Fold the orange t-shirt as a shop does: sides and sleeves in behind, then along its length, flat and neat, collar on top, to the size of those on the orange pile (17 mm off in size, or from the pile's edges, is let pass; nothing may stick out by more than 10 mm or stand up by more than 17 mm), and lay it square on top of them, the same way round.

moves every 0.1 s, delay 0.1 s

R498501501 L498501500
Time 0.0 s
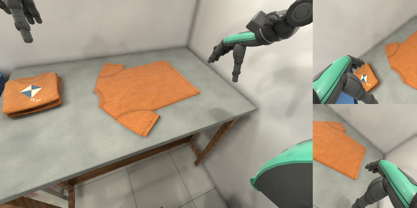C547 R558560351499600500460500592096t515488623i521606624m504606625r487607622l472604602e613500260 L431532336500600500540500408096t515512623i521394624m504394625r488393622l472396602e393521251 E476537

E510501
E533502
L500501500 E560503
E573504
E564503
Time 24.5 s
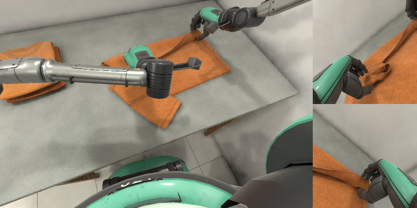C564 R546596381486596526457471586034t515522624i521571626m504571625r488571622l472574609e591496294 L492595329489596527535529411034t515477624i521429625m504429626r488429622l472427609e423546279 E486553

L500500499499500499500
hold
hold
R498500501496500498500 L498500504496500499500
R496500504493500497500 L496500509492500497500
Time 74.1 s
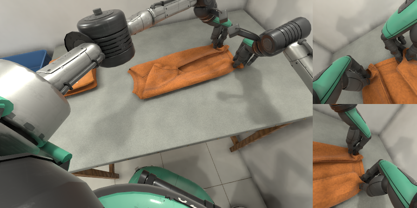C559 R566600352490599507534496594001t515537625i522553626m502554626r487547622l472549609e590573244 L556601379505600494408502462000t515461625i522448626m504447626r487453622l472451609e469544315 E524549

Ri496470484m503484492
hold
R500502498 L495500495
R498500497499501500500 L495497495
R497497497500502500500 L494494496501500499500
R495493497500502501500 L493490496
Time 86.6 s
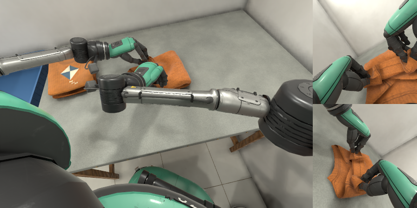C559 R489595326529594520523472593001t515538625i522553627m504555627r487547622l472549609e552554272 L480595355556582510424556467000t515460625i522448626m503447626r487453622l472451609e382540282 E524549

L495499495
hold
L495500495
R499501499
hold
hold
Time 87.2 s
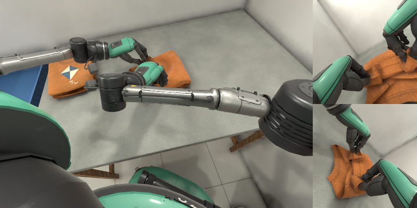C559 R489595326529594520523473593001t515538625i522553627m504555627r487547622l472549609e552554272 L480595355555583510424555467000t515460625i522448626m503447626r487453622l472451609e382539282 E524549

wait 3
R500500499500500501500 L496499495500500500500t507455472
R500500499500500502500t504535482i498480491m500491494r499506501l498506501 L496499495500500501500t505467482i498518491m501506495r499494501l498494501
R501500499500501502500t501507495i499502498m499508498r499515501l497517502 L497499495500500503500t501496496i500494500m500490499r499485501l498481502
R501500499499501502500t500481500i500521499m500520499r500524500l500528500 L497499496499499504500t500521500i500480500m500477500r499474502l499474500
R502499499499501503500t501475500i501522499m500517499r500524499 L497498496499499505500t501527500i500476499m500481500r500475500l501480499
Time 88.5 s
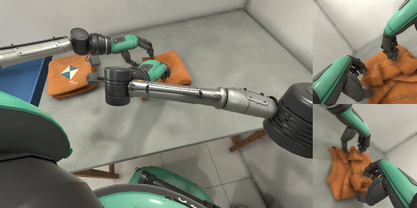C559 R490594326519597516528478593048t515515624i521579626m504578625r488578621l473580609e555556271 L480594355543590507417543464048t515485624i521422625m504422625r487422621l473420609e383538284 E524549

R502499499499501504500t500501500 L500499498498500506500
R502499500499501504500 L500498499498500505500
R501499500499501503500 L500498499499500505500
R501500499499501503500 L500499499499500505500
R501500499499501503500e507498500 L500499499499500505500
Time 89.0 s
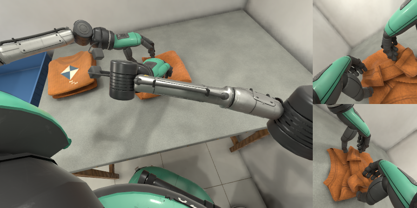C559 R490593326513598514531482593047t515516624i521578626m504578625r487578622l473580609e558557270 L481593355534594504413533463047t515484624i521422625m504422625r487422621l473420609e384539285 E524549

R501500499500501503500e507494502 L500499499498500504500
R501499499500500502500e507493502 L500499498499500503500
R500499499499500502500e505494501 L499500498499500503500
L499500499
R500501499
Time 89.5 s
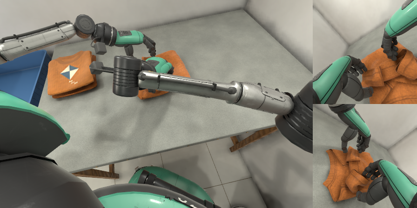C559 R491592326509599513533485593047t515516624i521578626m504578625r487578622l473580609e560554271 L481593355528596502411526463047t515484624i521422625m504422625r487422621l473420609e385541287 E524549

hold
hold
hold
R504500499501501502500t500497500i500503500m500504500r500504500l500504500 L502500498500500502500t500504500i500496500m500497500r500496500l500497500
R509500499502503504500 L505500498499501504500
R513501499501504506500t500497500r500503500 L508499499499502505500t500503500i500497500m500497500
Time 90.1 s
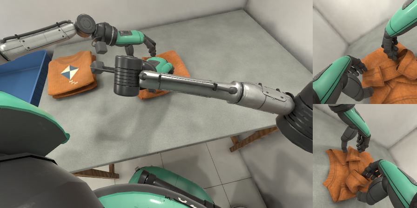C559 R492592326507599514534485593050t515515624i521579626m504580625r487580622l473582610e562555270 L482593355526597501410524463050t515486624i521420625m504421625r487420621l473418609e387542288 E524549

R514501498500504508500 L509499500498502507500l500499500
R514500499499504508500 L509499501498501509500
R514501500498503507500 L509500501498501510500
R511501501496502506500 L508501500497501510500
R509502502495501505500 L508501500496501509500
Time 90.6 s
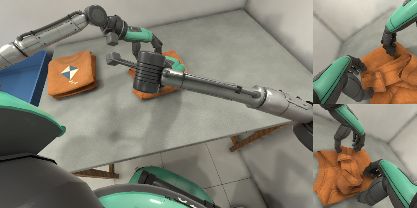C559 R499593327495599512542491590054t515513624i521581625m504582625r487582622l473583610e570558266 L486593356511599497407509465054t515488624i521419625m504419625r487418621l473416609e394548295 E524549

R506503502493500504500 L507503500497500509500
R505505501492500504500 L505504500497500508500
R503504501492500504500e502499500 L504504500498500507500
R501504501494500503500 L502503500498500505500
R498502499496500501500 L498502498499500503500
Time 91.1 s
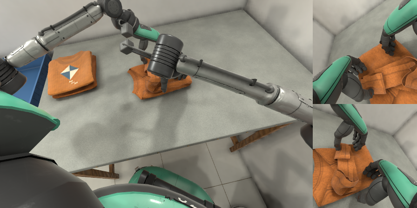C559 R501594328487599498542507590054t515513624i521581625m504582625r487582622l473583610e572558266 L489594357496600491407493465054t515488624i521419625m504419625r487418621l473416609e401551301 E524549

R493501497 L493501497499500502500
R490500496499500500500 L490500496500500502500
R488501495498500501500 L488500495500500502500
R486501494 L486500494
R485500494499500501500 L485501494
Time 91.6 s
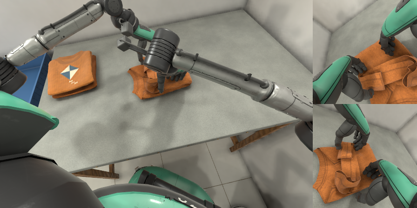C559 R497595326486599494542512590054t515513624i521581625m504582625r487582622l473583610e568559267 L484594356492599490407489465054t515488624i521419625m504419625r487418621l473416609e398550299 E524549

R485500495e492493505 L484501494
R485500494e493487507 L484500494499500500500
R486500494e493488507 L485500495
R487501495e493491506 L486501495
R489501496e494493504 L488501495
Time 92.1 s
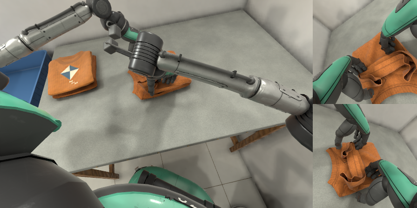C559 R489595324485599493542512590054t515513624i521581625m504582625r487582622l473583610e564554270 L477595353491599489407488465054t515488624i521419625m504418625r487418621l473416609e393546295 E524549

R491500496e496493503 L491500496
hold
L498501498
hold
hold
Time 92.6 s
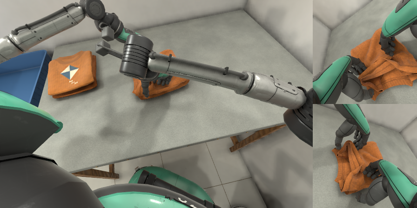C559 R487595323485599493542512590054t515513624i521581625m504582625r487582622l473583610e562552271 L474595352491599489407488465054t515488624i521419625m504418625r487418621l473416609e391544293 E524549

hold
hold
hold
hold
hold
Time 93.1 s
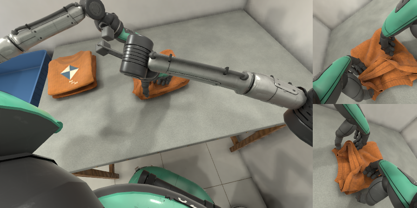C559 R487595323485599493542512590054t515513624i521581625m504582625r487582622l473583610e562552271 L474595352491599489407488465054t515488624i521419625m504418625r487418621l473416609e391544293 E524549

hold
Lm501501501
hold
hold
Lm500501500
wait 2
Lm499501499
R499500499
R498499499501500501500e501497501 L498499498499501500500
R496499499501500502500e503494502 L497499498498502499500
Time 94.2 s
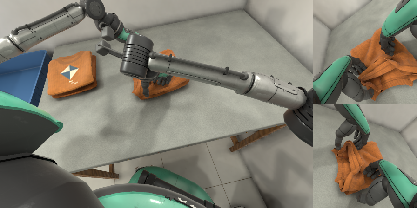C559 R486594323485599493542512590054t515513624i521581625m504582625r487582622l473583610e562551271 L474594352491599489407488465054t515488624i521419625m504419625r487418621l473416609e391544293 E524549

R495499499501501503500e503493502 L496498499497503499500
R495498499501501503500e502495501 L494499498497503499500
R493499498502500502500 L493498498497503498500
R492500498501500502500 L492499497497503498500
R491500498501500502500 L490500496497503499500m500499500
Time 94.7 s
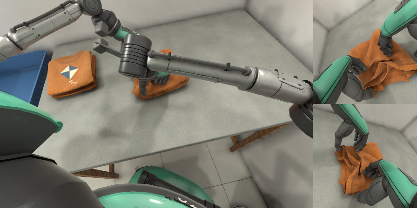C559 R483593323481598496542512590054t515513624i521581625m504582625r487582622l473583610e562549272 L472593351493598483405488471054t515488624i521419625m504419625r487418621l473416609e391544293 E524549

R490501498 L489501495498503500500
R489501497501500501500 L488501494498503500500
R489501496 L487501494498502499500
R489501496500500501500 L487501494499502499500
R490501497 L488501494499501500500
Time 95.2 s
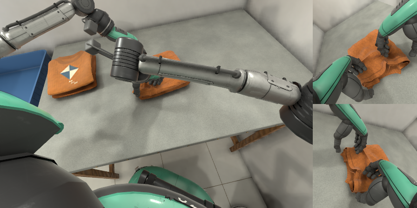C559 R478593322479598497542512590054t515513624i521581625m504582625r487582622l473583610e558550272 L466593349493598480404488476054t515488624i521419625m504418625r487418621l473416609e388542291 E524549

R492501498 L490501494499501500500
R494501498 L492501495
hold
R499500498
hold
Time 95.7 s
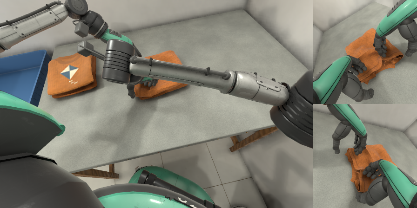C559 R475594321478598497542512590054t515513624i521581625m504582625r487582622l473583610e556550273 L462594347493597479403488478054t515488624i521419625m504418625r487418621l473416609e387540289 E524549

hold
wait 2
R497502498 L496501497
R493502497 L492501496501501500500
R489502495501500499500 L489501496501502499500
R488502494501500498500 L488501496
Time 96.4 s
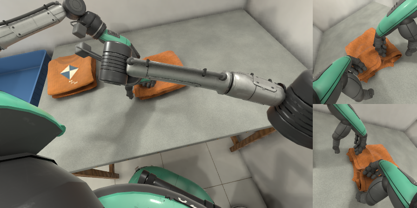C559 R472594321478598497542512590054t515513624i521581625m504582625r487582622l473583610e553550273 L460594347493598479403488480054t515488624i521419625m504418625r487418621l473416609e385538288 E524549

R487501495501501498500 L487501496500502499500
R485500495502501499500 L487500496500503498500
R486500495503502499500 L487497498501503497500
R489499494503503498500 L488494499501503496500
R494495495503503498500 L492493500501503496500
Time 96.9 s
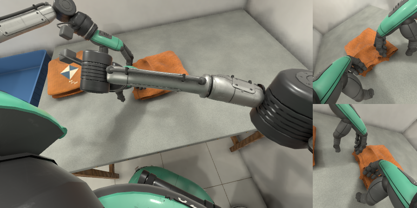C559 R466594318481598501545507589054t515513624i521581625m504582625r487582622l473583610e546550273 L454592346496598480402493484054t515488624i521419625m504418625r487418621l473416609e383534285 E524549

R498492497503503498500e497493502 L496492500501503497500
R500490497503502498500 L498492501501502497500
R500490497502501497500 L499492500502502497500
R500490498502501498500 L499492499501501497500
R500491498502501498500 L499493499501501497500
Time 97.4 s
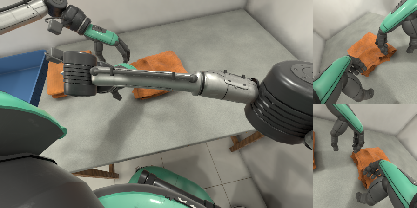C559 R466589318486599507549501587054t515513624i521581625m504582625r487582622l473583610e543546274 L453588347501598482401499488054t515488624i521419625m504418625r487418621l473416609e383532284 E524549

R500495498
hold
hold
R500500499
hold
R502501499t500502500r500497500l500497500 L500500498501500500500t500498500i500501500r500503500l500503500
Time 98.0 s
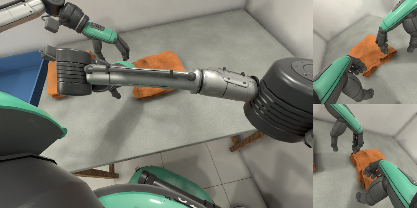C559 R466587318487599508549500587054t515513624i521581625m504582625r487582622l473583610e543545274 L454587348502598482401500488054t515488624i521419625m504418625r487418621l473416609e383532284 E524549

R505502499500501499500t500510499i500495499m500498500 L504500499502500498500t501489499i500506500m500503500
R509502500500502499500t500503500i500498500r500498500l499500500 L507501501503500497500t500498500i500502500m500502500r500502500l500501500
R511503500500503498500t500507500i500496500m500498500r500499500l499500500 L509502501504500496500t500491500i500505500m500503500r500501500l500501500
R512504500501503498500t500497500i500500501m500498500 L510502501504500496500t499503501i500499500
R513505500501504497500t500497500l500499500 L511503502504500496500t500503500
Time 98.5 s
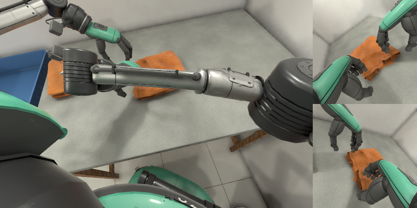C559 R470588318489599509552498585044t515519624i521577625m504579625r487579622l472581610e545546274 L458587349507599487401506489043t515480624i521423625m504421625r487421621l473419609e383533284 E524549

R513506500501504496500i500501500 L511504502504501496500
R511507500501504496500 L510506501504501496500t500502500
R508508500501505496500 L509507501504500496500
R506508500501505496500 L508508500503500497500
R503509499501505496500 L506508500502500498500
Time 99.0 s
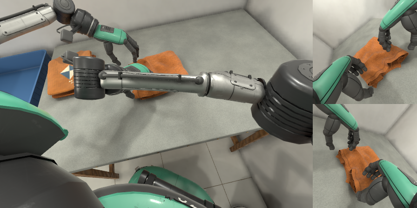C559 R476591319497599511559493581048t515516624i521578625m504578625r487579622l472581610e546547274 L464590351514599494401513490048t515485624i521422625m504422625r487421621l473419609e384535285 E524549

R502510499501505496500 L504509499
R501510499501504496500 L502510499
R500510499501504496500e494500499 L501512499
R500510499501503497500e494501499 L500513499
R500508499500503497500e495505498 L500512498
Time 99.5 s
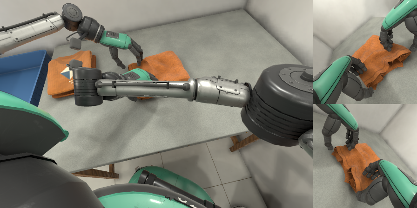C559 R477597319505599513564487576048t515516624i521578625m504578625r487579622l472581610e541548273 L466596352514599494401514490048t515485624i521422625m504422625r487421621l473419609e385539287 E524549

R500506498500502498500e497507498 L500508498
L499504498
hold
hold
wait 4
R498501497 L499501498
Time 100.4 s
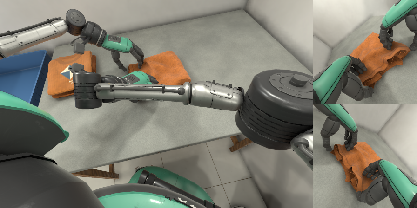C559 R477598319507599513565486574048t515516624i521578625m504578625r487579622l472581610e540550273 L466598352514599494401514490048t515485624i521422625m504422625r487421621l473419609e385539287 E524549

R497501496 L500503498
R497502496 L500504498
R498503496e500508498 L499504499
R498505497e500511497 L499505499
R499506498e501510497 L500505498
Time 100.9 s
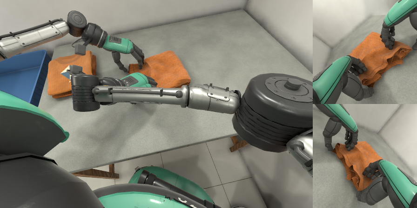C559 R476599318507599513565486574048t515516624i521578625m504578625r487579622l472581610e539552272 L467600352515599494401514490048t515485624i521422625m504422625r487421621l473419609e385540287 E524549

R500506499 L499504498
R500506499 L499504498
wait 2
Rm500499501 L499504499m501499501
hold
Rt500502501i500497500m500498501r500497500l500499500 Lt500497500i500503500m500502500r500503500l500502500
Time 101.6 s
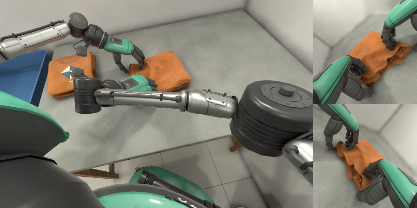C559 R476600318507599513565486574048t515516624i521578625m504579625r487579622l472581610e539554272 L467600352514599495401514490048t515484624i521422625m504422625r487421621l473419609e386541288 E524549

R501503501501500498500t500508500i500491500m500492500r500492500l500493500 L501504499500500497500t500492500i500508500m500508500r500508500l500508500
R503504503503500497500t500512500i500488500m500487500r500488500l500489500e501505498 L502504499500500495500t500488500i500512500m500512500r500512500l500511500
R505504505504500496500t500509499i500496499m500497499r500494500l500494500e502508497 L502504499501500494500t500491499i500504500m500502500r500505500l500505500
R505504505504500496500t502526493i499487497m500492498r500495500l501494500e502507498 L503504499501500494500t502474493i500512497m500507498r500505500l500504500
R505504504504500496500t504539483i499479493m501488496r500495500l501495500e502505499 L503504499500500494500t504460483i499521493m500512496r500504500l500505500e506510506
